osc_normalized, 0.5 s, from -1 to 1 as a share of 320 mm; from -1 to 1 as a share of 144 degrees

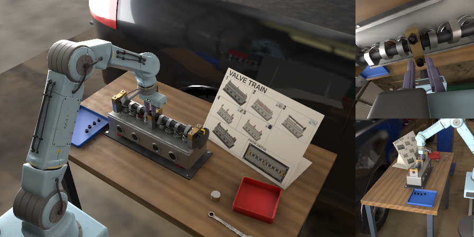R 577 29 192, 1 0 -100, -7 -100 0, 21. Base. Camera -224 -666 1030, 63 44 -64, 57 -82 0

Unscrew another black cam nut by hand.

[0.024, -0.021, -0.001, 0.003, -0.003, -0.419, 0.42, 0.000, 0.000, 0.000]
